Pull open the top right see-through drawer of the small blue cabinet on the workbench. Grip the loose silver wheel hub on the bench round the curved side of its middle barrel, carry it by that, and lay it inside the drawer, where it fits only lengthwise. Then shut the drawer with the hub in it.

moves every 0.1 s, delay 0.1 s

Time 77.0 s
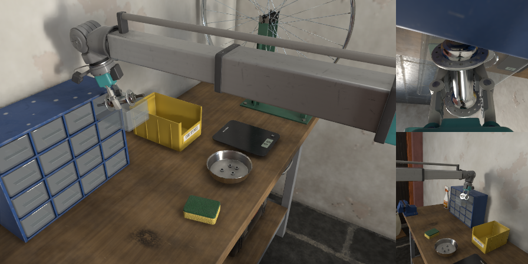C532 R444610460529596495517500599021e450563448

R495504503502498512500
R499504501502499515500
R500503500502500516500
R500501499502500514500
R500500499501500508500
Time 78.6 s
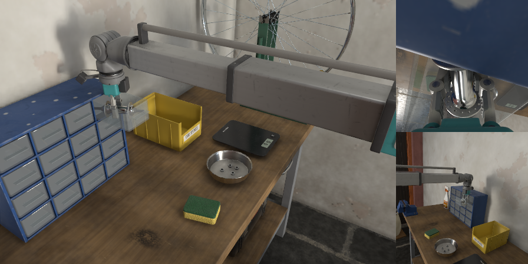C532 R442618461500600500514500599021e461569446

hold
R500500500500500500514
hold
hold
hold
hold
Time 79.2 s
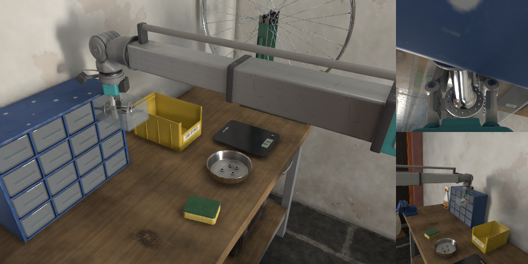C532 R441618462500600500514500599032e461569446

hold
hold
R500500499501503506500
R500499499502506514500
R501496499503508518500
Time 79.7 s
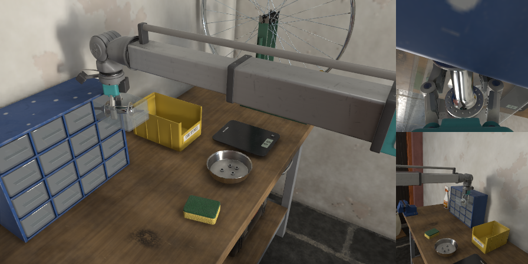C532 R441618461497600501516500599035e463569446

R500493499504509520500
R500490499505509521500
R501487499506509521500
R504485498507510520500
R506483496508511519500
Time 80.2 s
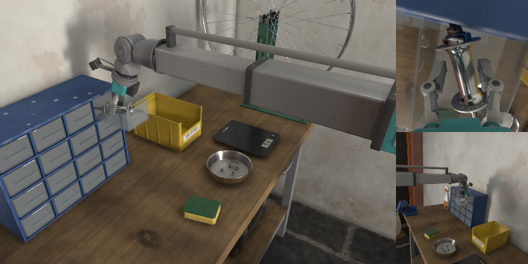C532 R442614461462591513532500595035e480569439

R511480493508511519500
R516479491508511518500
R524482486507510514500
R532487480506508509500
R535496477502506503500
